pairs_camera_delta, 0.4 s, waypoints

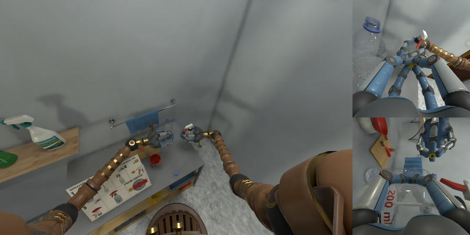R 45 138 985, -100 -2 8, 2 -100 -2, 4, tips 0 -18 174, 5 -4 173, -5 5 173, -19 2 171. L -41 137 893, 88 -14 45, 30 -56 -77, 13, tips 0 17 178, 16 0 179, 0 -15 179, -16 0 178. Base. Camera 1038, 0 -68 -73

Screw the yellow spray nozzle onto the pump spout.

R: position x=+0 y=+0 z=+0 rotation rx=+0.0 ry=+0.2 rz=-0.2 grip=-4 thumb thumb_x=+0 thumb_y=+10 thumb_z=-5 index index_x=-18 index_y=+4 index_z=-12 middle middle_x=+5 middle_y=-18 middle_z=-13 ring ring_x=+11 ring_y=-1 ring_z=-5 | L: position x=+51 y=-25 z=-21 rotation rx=-23.7 ry=+11.5 rz=-22.0 grip=-12 thumb thumb_x=+0 thumb_y=-12 thumb_z=-6 index index_x=-18 index_y=+0 index_z=-10 middle middle_x=+0 middle_y=+18 middle_z=-10 ring ring_x=+16 ring_y=+1 ring_z=-9 | base forward=+0 left=+0 turn_left=+0.0
